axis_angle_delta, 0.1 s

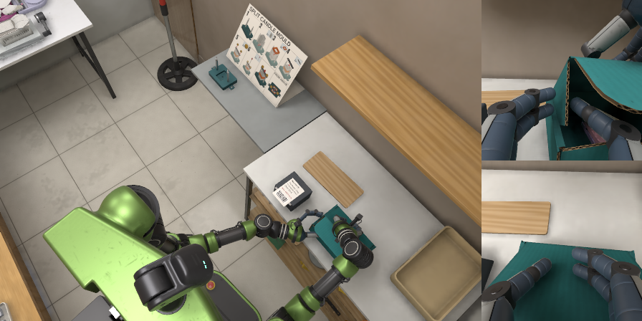R 650 -178 938, 61 2 -79, 4 -100 0, 26, tips 0 -22 145, 12 21 147, -12 21 146. L 604 -87 905, 93 -36 0, -36 -93 0, 19, tips 0 20 145, 12 -16 145, -12 -17 146. Base. Camera 74 -147 2271, 32 31 -90, 70 -71 1

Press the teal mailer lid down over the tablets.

right position: -0.1 0.0 -0.2; rotation: 0.76 0.65 0.05 0.3; gripper: 2.6; thumb: 0.0 0.0 0.0; index: 0.0 0.0 0.0; middle: 0.0 0.1 0.0
left position: 0.0 0.0 0.0; gripper: 2.5; thumb: 0.0 0.2 0.1; index: 0.0 -0.5 0.1; middle: 0.0 -0.4 0.1
base: 0.0 0.0 0.0
